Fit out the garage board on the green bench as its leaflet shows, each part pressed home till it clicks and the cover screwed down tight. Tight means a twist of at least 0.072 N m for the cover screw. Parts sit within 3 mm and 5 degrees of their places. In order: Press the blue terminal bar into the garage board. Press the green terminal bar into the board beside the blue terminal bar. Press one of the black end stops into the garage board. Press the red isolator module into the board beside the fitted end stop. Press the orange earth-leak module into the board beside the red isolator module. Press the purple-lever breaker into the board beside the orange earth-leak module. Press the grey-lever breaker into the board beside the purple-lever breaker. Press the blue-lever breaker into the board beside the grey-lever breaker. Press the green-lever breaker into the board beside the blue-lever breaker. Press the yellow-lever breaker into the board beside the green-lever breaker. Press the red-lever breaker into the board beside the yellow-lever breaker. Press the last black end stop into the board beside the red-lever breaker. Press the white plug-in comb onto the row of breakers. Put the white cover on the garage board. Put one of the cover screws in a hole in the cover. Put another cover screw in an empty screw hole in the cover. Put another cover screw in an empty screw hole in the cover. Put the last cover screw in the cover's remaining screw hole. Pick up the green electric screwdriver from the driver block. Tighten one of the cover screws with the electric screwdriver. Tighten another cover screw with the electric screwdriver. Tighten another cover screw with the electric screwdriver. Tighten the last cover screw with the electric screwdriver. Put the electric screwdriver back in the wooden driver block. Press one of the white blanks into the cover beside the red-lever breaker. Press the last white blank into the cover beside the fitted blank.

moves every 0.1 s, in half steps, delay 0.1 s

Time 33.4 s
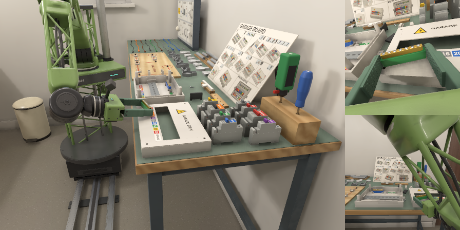C527 R480583429588521542543500410082e402485478

hold
hold
hold
R491492497
R480480491
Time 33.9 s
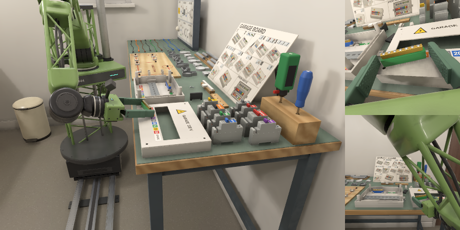C527 R480583429588521542543500410092e402485478

R470460487494494504500
R466446488486488510500
R476438496474478519500
R489442502464468523460
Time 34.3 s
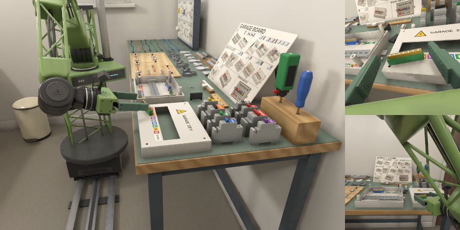C527 R473574427584529546549496413092e398477482

R501444509457462525460
R505446510457460525460
R512448513456460523460
R516452510457460521460
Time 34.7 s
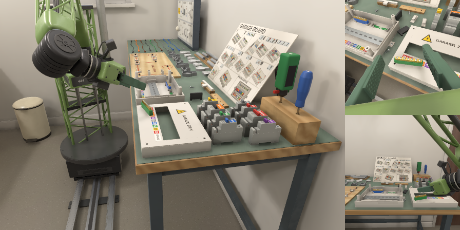C527 R473561428562558553573482434058e404467492

R518458510460462518470
R521470512465464515500
R521498512467466514500
R519524507468466512500
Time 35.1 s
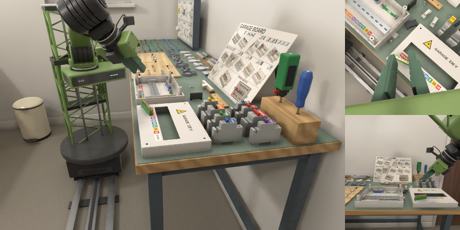C527 R477554431538580547591478464021e413460501

R512550502466462513500
R505564498460458516500
R499570496457454514500
R496570492457452513500
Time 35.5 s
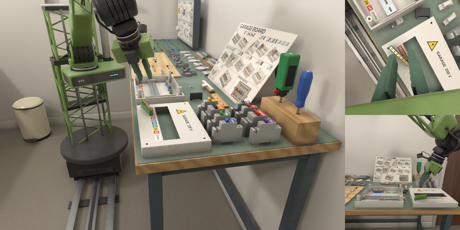C527 R480565431517594531598482499021e421459506

R496568492461454514500
R497568490464458513500
R496562492471466509500
R496556494481476506500
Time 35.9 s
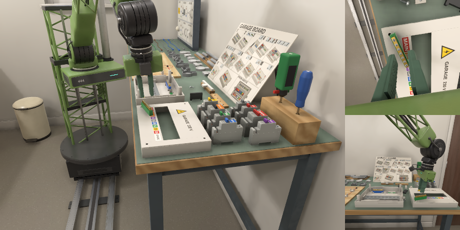C527 R479580429502600507593495535021e427458510

R499544497490488503500
R500528500496496501500
R498514499
hold
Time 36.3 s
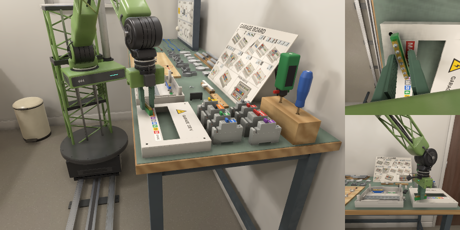C527 R479588429500600500590500543021e429460510

hold
hold
R500500500499500502500
R498500499499500502479
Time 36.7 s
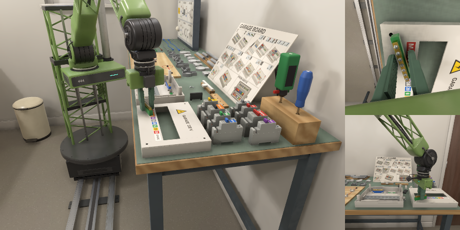C527 R479588428500600500590500543021e428460510

hold
hold
hold
hold
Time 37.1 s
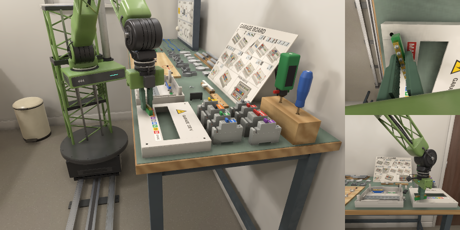C527 R478588428500600500590501543011e429460510

hold
hold
hold
R501488503
R504476508
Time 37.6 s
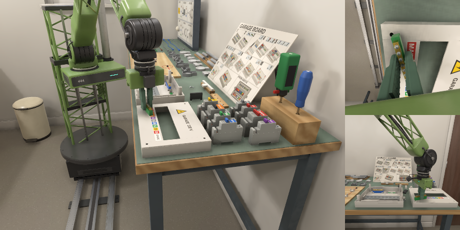C527 R478588428499600500590501543011e429459510

R514474533500502500500
R525480560500506500500
R537484587500512500500
R544490603502516501500
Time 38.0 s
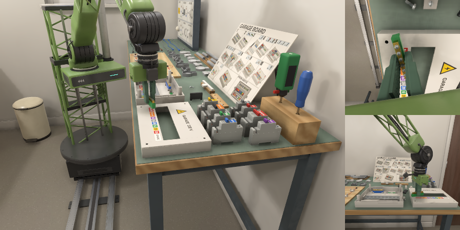C527 R482583438500600499592501540011e430453519

R550496611502518501500
R549500613500520500500
R547506612501520498500
R544514605501518498500
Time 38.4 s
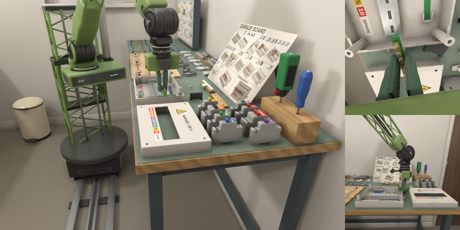C527 R493583462500600499596501526011e436446533

R536526585502512501500
R527532562502508501500
R516534533
R504526512
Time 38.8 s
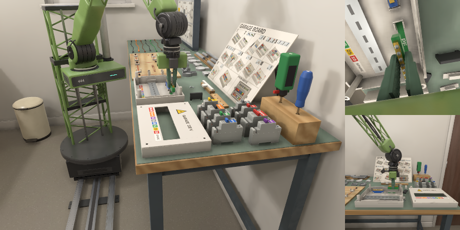C527 R500588478500600500598501518011e441445538

R500514500
R500504500
hold
hold
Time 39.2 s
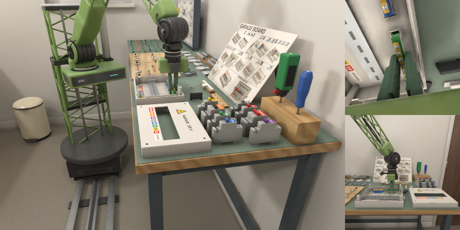C527 R500591480500600500598500518011e443447538

R498510499
R496518501
R497524501
R500524500
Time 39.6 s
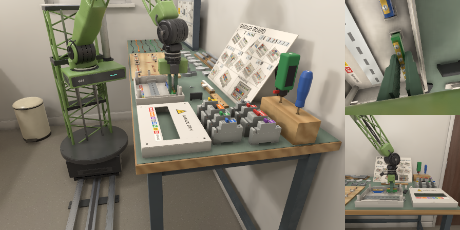C527 R500594480500600500598500518011e444448536

R501524498
R500526500
R500528500500500500500
hold
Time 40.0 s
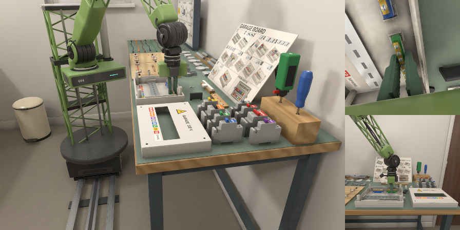C527 R500596480500600500598500518010e444448536

hold
R500522500
R500514500
R500508500
R500504500500500500510
R500502500
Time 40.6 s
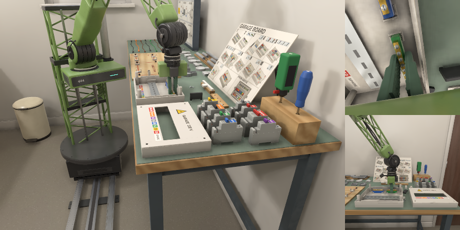C527 R500596480500600500598500518011e444448536

hold
hold
hold
hold
R500488500
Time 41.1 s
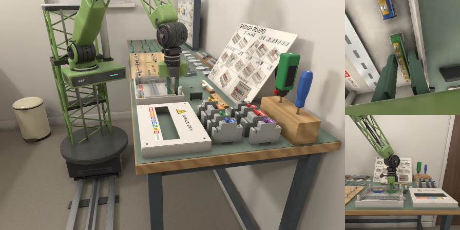C527 R500596480500600500598500518021e444448536

R500472500
R500454500
R503446499
R515446493
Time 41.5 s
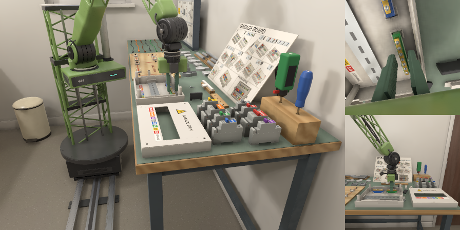C527 R500590480500600500598500518021e442446538

R535454485
R561464473
R578468464500502500540
R581486463500502500540
